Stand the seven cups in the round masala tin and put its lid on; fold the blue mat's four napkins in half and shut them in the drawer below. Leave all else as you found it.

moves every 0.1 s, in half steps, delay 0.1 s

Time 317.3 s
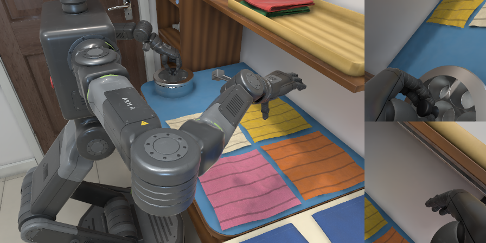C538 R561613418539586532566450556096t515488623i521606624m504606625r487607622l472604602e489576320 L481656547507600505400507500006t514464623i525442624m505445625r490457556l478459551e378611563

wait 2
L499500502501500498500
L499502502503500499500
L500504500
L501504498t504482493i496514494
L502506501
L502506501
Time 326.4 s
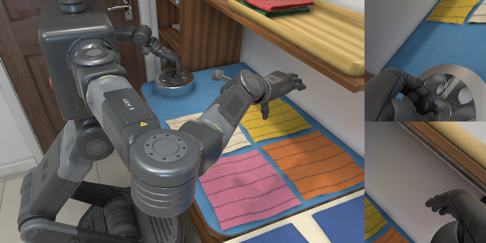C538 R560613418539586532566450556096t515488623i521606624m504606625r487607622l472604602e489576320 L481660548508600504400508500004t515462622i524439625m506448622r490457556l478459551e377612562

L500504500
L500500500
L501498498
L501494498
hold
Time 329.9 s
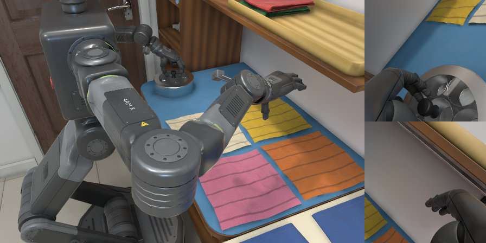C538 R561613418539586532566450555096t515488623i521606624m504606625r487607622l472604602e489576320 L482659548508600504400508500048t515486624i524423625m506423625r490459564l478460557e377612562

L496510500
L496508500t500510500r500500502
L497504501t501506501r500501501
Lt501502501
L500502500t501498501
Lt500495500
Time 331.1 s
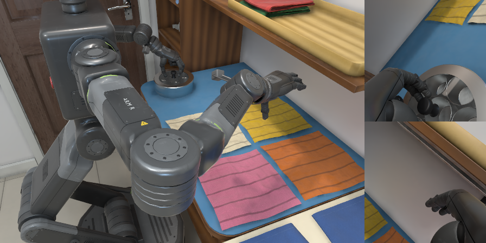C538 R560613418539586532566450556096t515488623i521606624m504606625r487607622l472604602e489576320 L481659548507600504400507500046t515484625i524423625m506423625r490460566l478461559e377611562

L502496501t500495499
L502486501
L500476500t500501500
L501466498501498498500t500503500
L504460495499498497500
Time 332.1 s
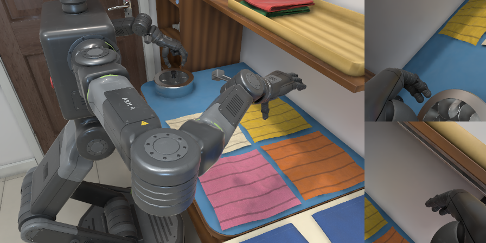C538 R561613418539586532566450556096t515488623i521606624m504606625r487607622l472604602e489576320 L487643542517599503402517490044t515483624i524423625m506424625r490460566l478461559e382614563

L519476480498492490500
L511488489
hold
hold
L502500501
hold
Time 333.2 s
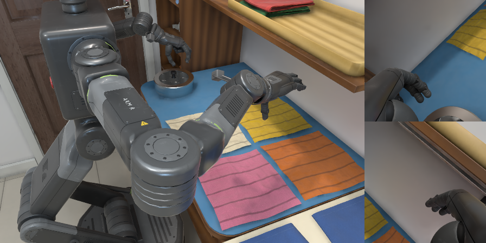C538 R559613417538587532566450556096t515488623i521606624m504606625r487607622l472604602e486576319 L489640538521598503403521486044t515483624i524423625m506423625r490460566l478461559e383618561

B469495500
B462495500
B456494500
B451493500
B446492500
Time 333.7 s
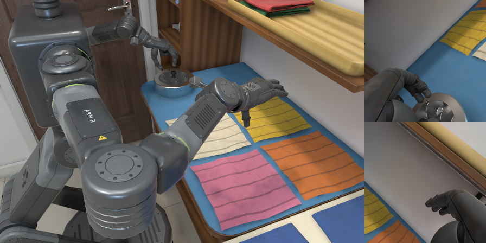C538 R541613407539586532566450556096t515488623i521606624m504606625r487607622l472604602e467576308 L471639528521598503403521487044t515483624i524423625m506424625r490460566l478461559e364618550

B442492501
B440491501
B438491500
B437491500
B436491500
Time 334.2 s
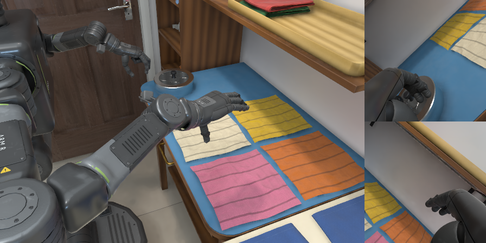C538 R512613392539586532566450556096t515488623i521606624m504606625r487607622l472604602e437576292 L442639513521598503403521486044t515483624i524423625m506423625r490460566l478461559e334618534

B439491500
B441491500
B444492500
B447493500
B452493500
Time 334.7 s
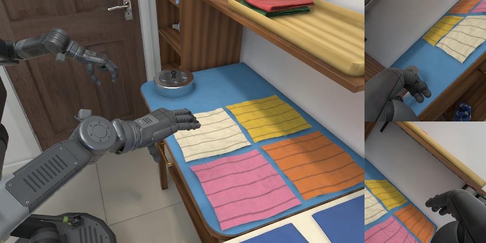C538 R483613376539586532566450556096t515488623i521606624m504606625r487607622l472604602e409576277 L413639497521598503403521486044t515483624i524423625m506424625r490460566l478461559e306618519

L501500503 B459494501
B465495501
B472496500
B479497500
B488498500
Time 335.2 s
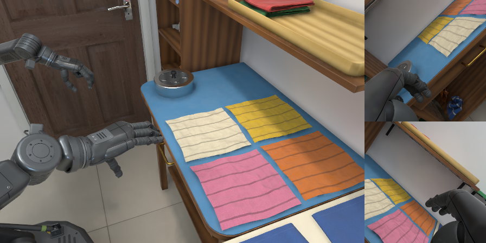C538 R465613366539586532566450556096t515488623i521606624m504606625r487607622l472604602e393576268 L394639487521598503403521486044t515483624i524423625m506424625r490460566l478461559e290618510

hold
hold
hold
hold
hold
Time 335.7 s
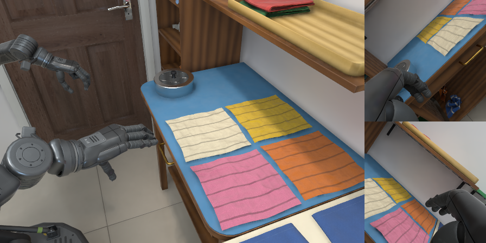C538 R464613366538587532566450556096t515488623i521606624m504606625r487607622l472604602e392576267 L394640487521598503403521486044t515483624i524423625m506424625r490460566l478461559e289618509

hold
hold
hold
hold
R502504501 L502504501
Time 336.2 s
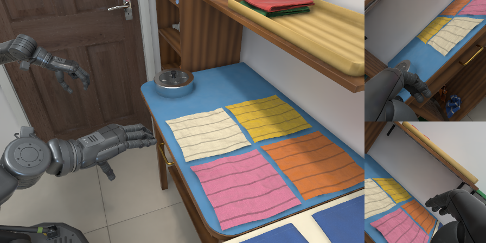C538 R464613366539586532566450556096t515488623i521606624m504606625r487607622l472604602e392576267 L393639486521598503403521486044t515483624i524423625m506424625r490460566l478461559e288618509

R502516501e500522500 L502516501e500516500
R502534501e502544501 L500532500e501532503
R502550501499500502500e503556499 L500546500e501544503
R501552503e503556499 L502554501499500502500e500548500
R501556503e503552499 L501556503e499548497
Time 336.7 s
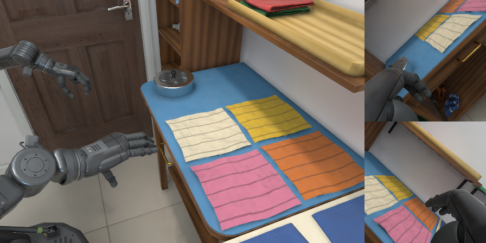C538 R464621366538587532566450556096t515488623i521606624m504606625r487607622l472604602e393587267 L393648486521598503403521486044t515483624i524423625m506424625r490460566l478461559e288627509

R502550501e503548499 L501548503e498544499
R502540501e501544498 L502542501e500542500
R500536500e501538498 L500536500e501538503
R500534500e501538498 L502536501e502542501
R500532500e501536498 L503542503499500502500e504546500
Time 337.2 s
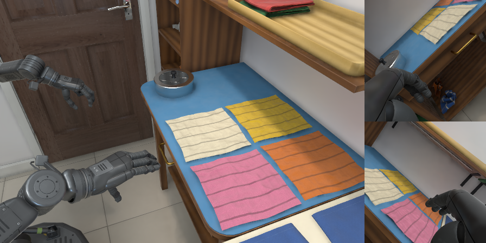C538 R464634366538587532566450556096t515488623i521606624m504606625r487607622l472604602e393599267 L393660486520598502403520486044t515483624i524423625m506424625r490460566l478461559e288638509

R498524499e499532497 L504536502e507540505
R499506502501500498500 L502518501499500502500e506522507
R500498500 L500502500
hold
hold
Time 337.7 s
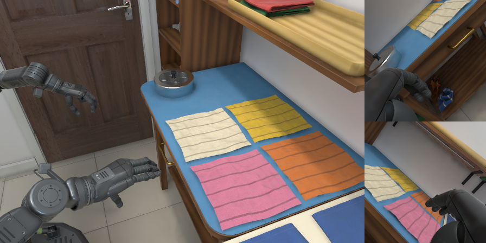C538 R464637366539586532566449556096t515488623i521606624m504606625r487607622l472604602e393603267 L394666487519598502403519486044t515483624i524423625m506424625r490460566l478461559e290644510

R499502502
hold
Lt500503501i500497501m500499500r500500501
Lt500511502i499488502m500492501r500502510l501502505
Lt500521501i498478501m499481502r498492536l501501524
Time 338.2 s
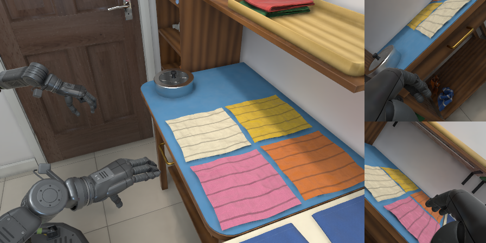C538 R464638366539586532566450556096t515488623i521606624m504606625r487607622l472604602e393603267 L393666486519598502403519486051t515487625i524419627m506422625r490461568l479461560e290644510

Lt500524498i497477498m498476500r497464553l498479545
Lt500519497i498484497m498478499r495437543l492444541
Lr499446520l492440521
Lr501467502l496460500
Lr501486498l500485495
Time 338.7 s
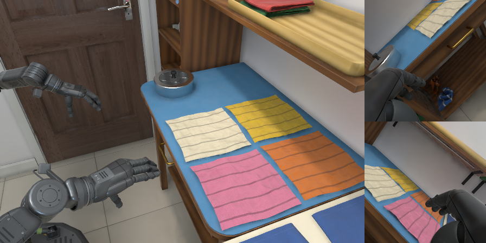C538 R464638366539586532566450556096t515488623i521606624m504606625r487607622l472604602e393603267 L393666486519598502403519486096t515512623i521395625m504394626r487400623l472404607e290644510

Li500499500l500491495
Le497470518
Le498438536
Le500422541
Le506420537
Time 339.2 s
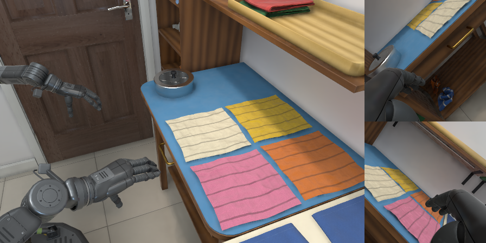C538 R464638366539586532566450556096t515488623i521606624m504606625r487607622l472604602e393603267 L393666486519598502403519486096t515513623i521394624m504393626r487394622l472396602e290633516

Le510422533
Le514424528
Le518422525
Le519424521
Le520434515
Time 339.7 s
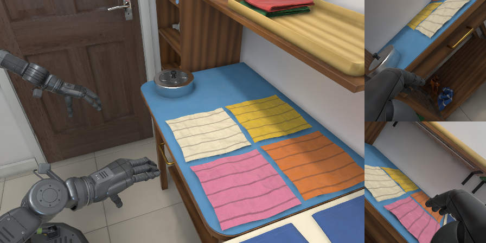C538 R464638366539586532566450556096t515488623i521606624m504606625r487607622l472604602e393603267 L393666486519598502403519486096t515513623i521394624m504393626r487394622l472395602e294612523

Le516454509
hold
hold
hold
hold
Le502490501
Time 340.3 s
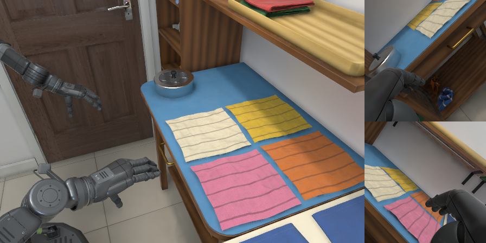C538 R464638366539586532566450556096t515488623i521606624m504606625r487607622l472604602e393603267 L393666486519598502403519486096t515513623i521394624m504393626r487394622l472395602e296606524

hold
hold
hold
L505500498502500496500t500496501i500507501m500504500r500504500l500503502e497524497
L514504493501500494500t500491502i500513501m500510500r500510500l501507504e500548496
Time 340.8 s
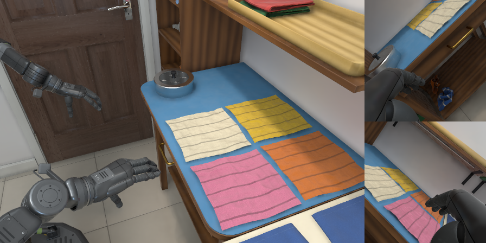C538 R464638366539586532566450556096t515488623i521606624m504606625r487607622l472604602e393603267 L394666486519598502403519486096t515512623i521395624m504393626r487394622l472396602e296607524

L522510483503498488500t500487501i500514501m500512500r500512500l501508505e519542502
L533512475505498483500t500486501i500512500m500511500r500512500e530554500
L546520463507496475500t500489500i500512500m500512500r500512500l500507503e538592492
L555522458505496472500t500490500i500511500m500512500r500512500l500509503e537620479
L555524458505494472500t500490500i500511500m500512500r500512500l500512502e533626464
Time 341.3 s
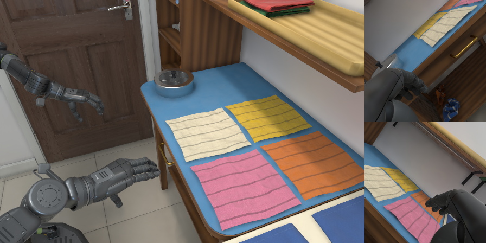C538 R464638366539586532566450556096t515488623i521606624m504606625r487607622l472604602e393603267 L403670480535594506408535485067t515495625i521416626m504411626r487412622l473408608e303628522

L556524461506494470500t500490500i500511500m500512500r500512500l500511500
L557524459507494468500t500491500i500505500m500512500r500511500
L555524458506496470500t500491500i500505500m500505500r500505500l499507499
L557522459506496470500t500502500i500501500r500503500
L559524460507494468500t500496499i500505499m500502499l500504500
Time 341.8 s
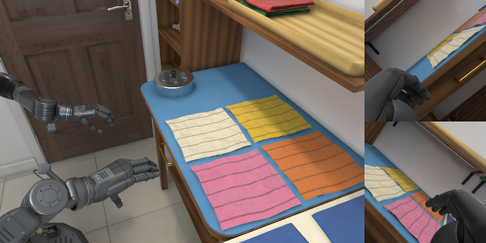C538 R464638366539586532566450556096t515488623i521606624m504606625r487607622l472604602e393603267 L419676469558580513421560483039t515481625i521428626m504426626r487427622l472423609e310657506

L557524459507494468500t500498500i500501500m500503500e528574425
L556526461508496471500t500494499i500503499m500502499
L556524465508496471500t501487498i500505499m500503499
L556524470507494473500t500499500i500499500m499500500
L556524472507494475500m500500501
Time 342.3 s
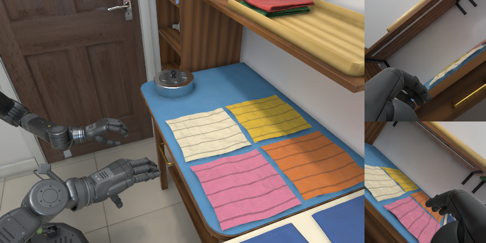C538 R464638365539586532566450556096t515488623i521606624m504606625r487607622l472604602e393603267 L436683459577560521442580485027t516473623i521433624m504429624r487428622l473426609e318674486

L555524473507496475500e552524450
L554524475508496475500
L553522477508494475500
L551524476508494477500
L551524478508496477500
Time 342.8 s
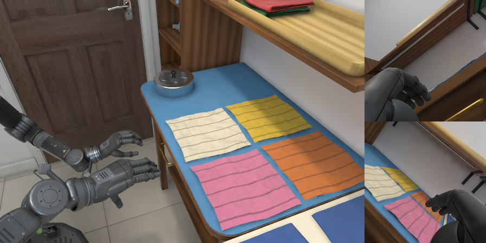C538 R464638365539586532566450556096t515488623i521606624m504606625r487607622l472604602e393603267 L451689451587539529463592488034t515478624i521429625m504429626r487428622l473426609e334679473

L545520482506496481500e570494469
L535516484504498485500e561492474
L524510491502498490500
L513504495502498494500
L505502498
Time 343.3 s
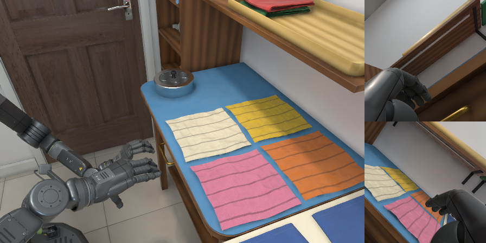C538 R464638365538586532566450556096t515488623i521606624m504606625r487607622l472604602e393603267 L461693447591525533477597492034t515478624i521429625m504429626r487428622l473426609e348677466

hold
hold
hold
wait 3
L497498503
hold
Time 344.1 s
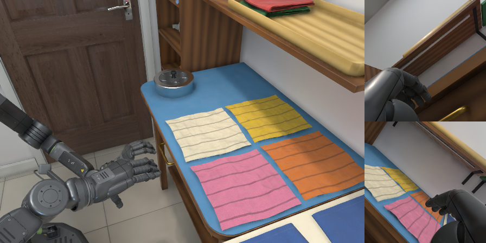C538 R464638365539586532566450556096t515488623i521606624m504606625r487607622l472604602e393603267 L462693447591524533477597492034t515478624i521429625m504429626r487428622l473426609e348677465

hold
hold
L504500502
L507502503
L513506506498500499500
L517510507
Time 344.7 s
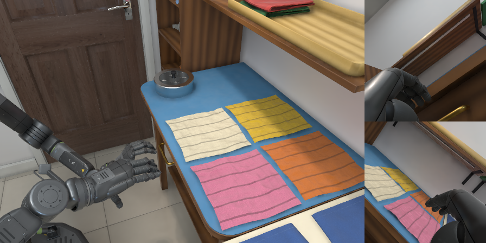C538 R464638365539586532566450556096t515488623i521606624m504606625r487607622l472604602e393603267 L463694447591524533477597492034t515478624i521429625m504429626r487428622l473426609e350677465

L521510507
L525510508
L524510510
L522508509
L520506509
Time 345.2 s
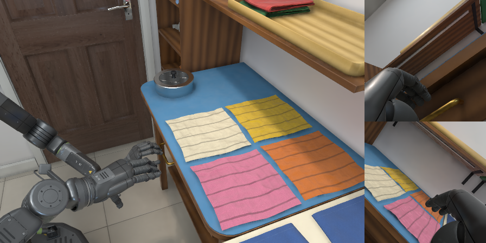C538 R464638365539586532566450556096t515488623i521606624m504606625r487607622l472604602e393603267 L469697449591524533478597492034t515478624i521429625m504429626r487428622l473426609e357674461

L522504509
L520502509
L518502508
L513502506
L507500505
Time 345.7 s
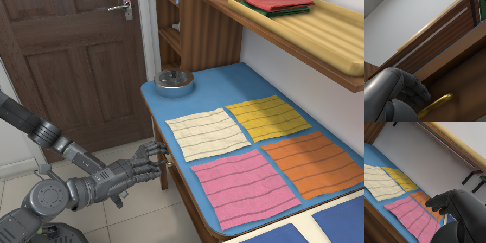C538 R464638365539586532566450556096t515488623i521606624m504606625r487607622l472604602e393603267 L475698451591524533477597492034t515478624i521429625m504429626r487428622l473426609e363672458

L503498503
hold
hold
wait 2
Lt500497500i500502500m500503500r500503500l500503500
Lt500495500i500504500m500506500r500505500l500505500
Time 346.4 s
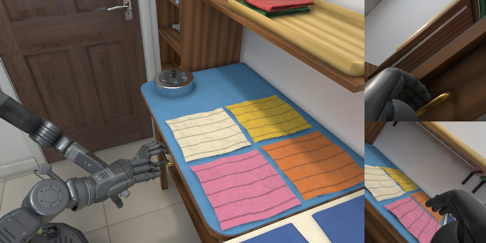C538 R464638366538586532566450556096t515488623i521606624m504606625r487607622l472604602e393603267 L476699452591524533477597492033t515477624i521429625m504429626r487428622l473426609e363671458

Lt500495500i500504500r500505500l500505500
Lt500495500i500504500m500506500r500505500l500505500
Lt500496500i500504500m500506500r500505500l500505500
Lt500496500i500504500m500506500r500505500l500505500
Lt500496500i500504500m500506500r500505500l500505500
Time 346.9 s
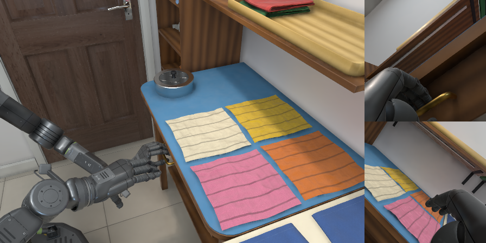C538 R464638365538586532566450556096t515488623i521606624m504606625r487607622l472604602e393603267 L476699452591524533477597492018t515470624i521436625m504439626r487437622l472435609e363671458

Lt500496500i500504500m500506500r500505500l500505500
Lt500496500i500504500m500506500r500505500l500505500
Lt500496500i500505500m500506499r500505500l500505500
Lt500495500i500505500m500505499r500505500l500505500
Lt499495500i500505500r500505500l500505500
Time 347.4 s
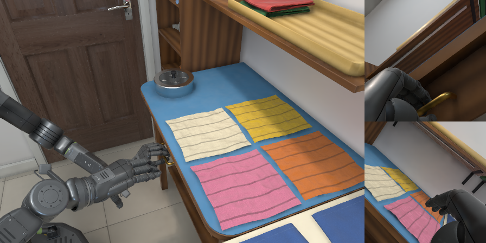C538 R464638365538586532566450556096t515488623i521606624m504606625r487607622l472604602e393603267 L476699452591524533477597492004t516464624i521443625m504448625r487444622l472442609e363671458

Lt499495500i500505500r500505500l500501500
Lt500495500i500505500l501499500
Lt501493498i500503499m500501500r500504500l501502500
Lt502480491i499509496m500505498r500504500l501502499
Lt504468482i498516491m500508495
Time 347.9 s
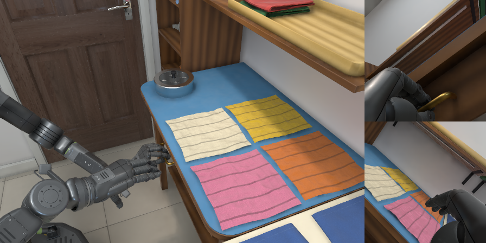C538 R464638365538586532566450556096t515488623i521606624m504606625r487607622l472604602e393603267 L476699452591524533477597492000t515458624i521448625m504450625r487450622l472443610e363671458

Lt505466480i498518491m501509495r502507497l501504499
Lm501508496r502507496l501503499
Lt504469482l501504499
L494494498t504470483l501505499
L491494496i496518491r501504498
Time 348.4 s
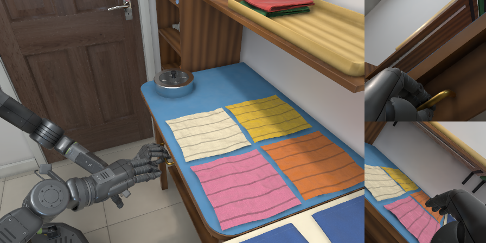C538 R464638366538586532566450556096t515488623i521606624m504606625r487607622l472604602e393603267 L476699452591525533477597492000t515455622i523449624m505454623r488452621l472442610e364671458

L487494494
L483494495l502506498
L479494493
L475494492
L473494491
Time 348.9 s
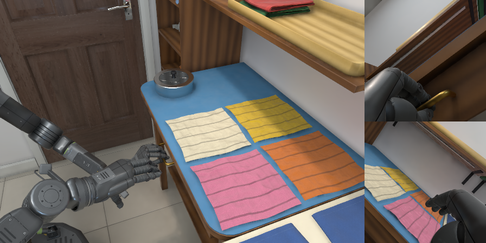C538 R464638366538586532566450556096t515488623i521606624m504606625r487607622l472604602e393603267 L473699451591525533477597492000t515455623i522449624m505454623r488452622l472443610e361673460

L470494489
L466494488l503505498
L461494485t505470483
L452494484
L447494482l502505498
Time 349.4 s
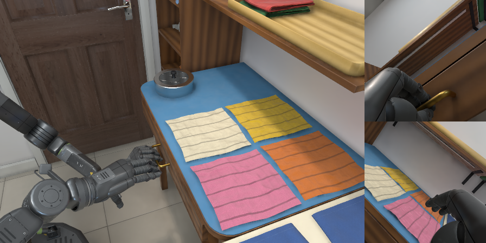C538 R464638366538586532566450556096t515488623i521606624m504606625r487607622l472604602e393603267 L466699448591525533476597492000t515455623i522449625m505454623r488452622l473442609e353676462

L445494481t504471484l502504498
L445494481i497518490
L443494480l501504499
L443494480l501503499
L443494480t505468481i498518491
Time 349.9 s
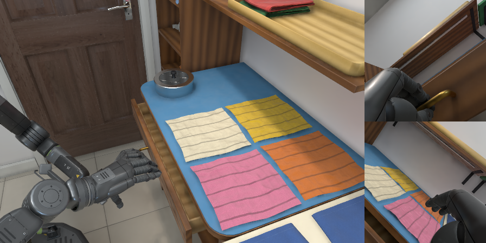C538 R464638365538586532566450556096t515488623i521606624m504606625r487607622l472604602e393603267 L453699444591525533476597492000t515455623i521449624m505454623r488452622l473442609e343679465

L443494480r500504498
L443494480
L444494483
L444494483
L442494482
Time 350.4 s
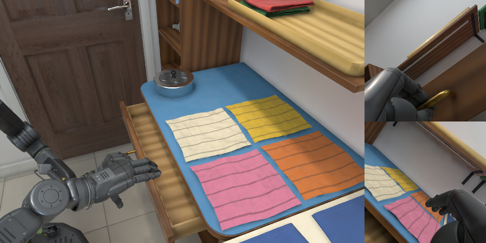C538 R464638365538586532566450556096t515488623i521606624m504606625r487607622l472604602e393603267 L441699439591525533476597492000t515455622i521448625m505454623r487452622l473442609e333681466

L442494482l501503499
L442494482
L444494483
L446494483
L452494486
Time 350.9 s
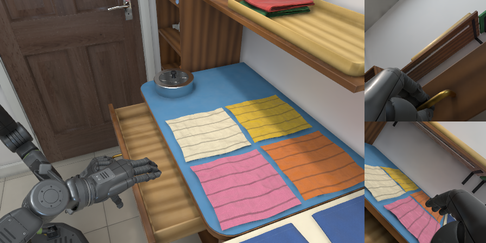C538 R464638365538586532566450556096t515488623i521606624m504606625r487607622l472604602e393603267 L428699434591525533477597492000t515455622i521448625m505454623r487452622l472442609e324682466

L459494489
L468494493
L476494494
L484494497l500503499
hold
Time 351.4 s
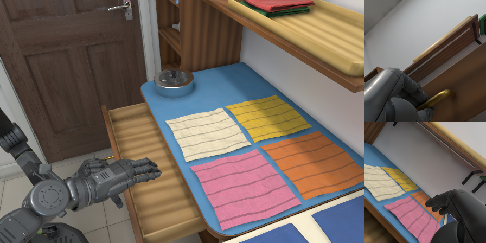C538 R464638365538586532566450556096t515488623i521606624m504606625r487607622l472604602e393603267 L423699432591525533477597492000t515455622i521448625m505454623r487452622l472442609e321682466

hold
L487494499
L482494497
L474494495
L466494492
L463494491
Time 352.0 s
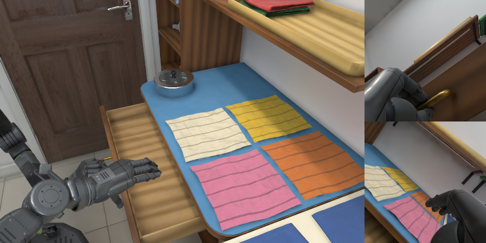C538 R464638365538586532566450556096t515488623i521606624m504606625r487607622l472604602e393603267 L420699431591525532477597492000t515455622i521448625m505454623r487452622l472442609e319682466

L461494490
L463494491
L465494491
L470494494
L477494497
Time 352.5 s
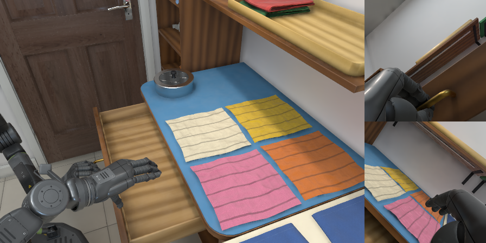C538 R464638365538586532566450556096t515488623i521606624m504606625r487607622l472604602e393603267 L413699429591525532477597492000t515455622i521448625m505454623r487452622l472442609e315682466

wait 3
Lt502483492i499510496m500503498r500502499l500501500
Lt500501500i500501500m500501500r500501500l499500500
Li500499500m500499500r500499500l500499500
Lt500501500i500499500m500498500r500498500l500498500
Lt499501500i500498500m500497500r500497500l500497500
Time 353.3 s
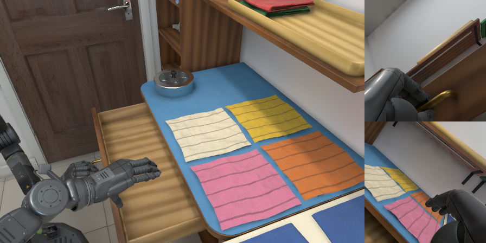C538 R464638366539586532566450556096t515488623i521606624m504606625r487607622l472604602e393603267 L412699429591524533477597492000t516458623i521446625m505453623r487449622l472440609e314682466

Lt499501500i500498500m500497500r500497500l500497500
Lt499510500i500491500m500490501r500491499l500492500
Lt499519500i500486500m500478500r500478500l500488500
Lt499521500i500486500m500480500r501481499
Lt500511501i500491500m500486501r501489499l501494500
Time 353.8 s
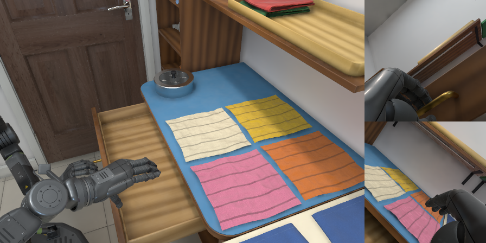C538 R464638365539586532566450556096t515488623i521606624m504606625r487607622l472604602e393603267 L411699429591524533477597492027t515475624i521433625m505433624r487430622l472428609e313682466

Lm499496501r501498499
hold
Li500499500
hold
L502500501
hold
L503498503
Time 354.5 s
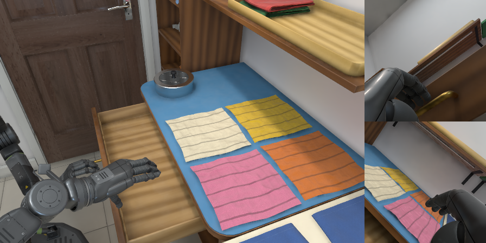C538 R464638365539586532566450556096t515488623i521606624m504606625r487607622l472604602e393603267 L412699428591524533477597492034t515478624i521429625m504429625r488428621l473426609e314682466

hold
hold
L502500501
hold
hold
hold
